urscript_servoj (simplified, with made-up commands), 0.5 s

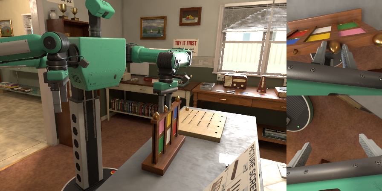R joints 103 81 -92 123 -83 98 -12, 436 -412 320, 0 0 -100, 82 -58 0, 110. L joints 88 13 -88 84 88 -92 68, 607 -26 252, 0 0 -100, -6 -100 0, 34. Torso joints 722. Base. Camera 1106 -704 527, -66 71 -25, 73 68 1
right: servoj([1.7955, 1.4199, -1.6107, 2.1542, -1.4450, 1.7019, -0.2129])
right: rq_move(0)
left: servoj([1.5430, 0.2232, -1.5296, 1.4661, 1.5402, -1.6024, 1.1798])
left: rq_move(176)
set_torso([0.722])
set_base([0.000, 0.000, 0.0000])

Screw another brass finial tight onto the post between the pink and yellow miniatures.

left: servoj([1.5411, 0.2273, -1.5270, 1.4706, 1.5387, -1.5978, 1.1563])
left: rq_move(255)
set_base([0.000, 0.000, 0.0001])
